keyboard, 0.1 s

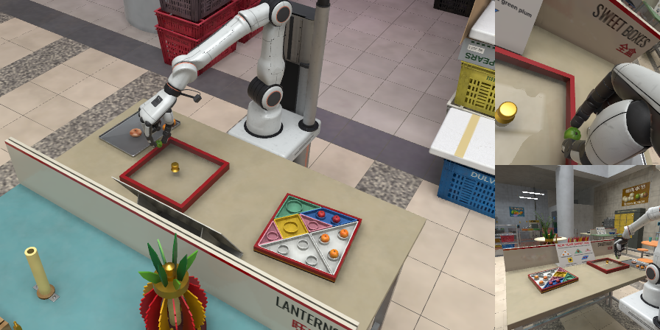R -303 1253 1560, -1 100 1, -82 -1 -57, 8, tips 22 46 176, 22 87 178, 9 64 89, -15 61 80, -31 59 72. Base. Camera 1348, 2 66 75, 100 -2 0

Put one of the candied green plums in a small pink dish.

> d24 s15 q3 x8
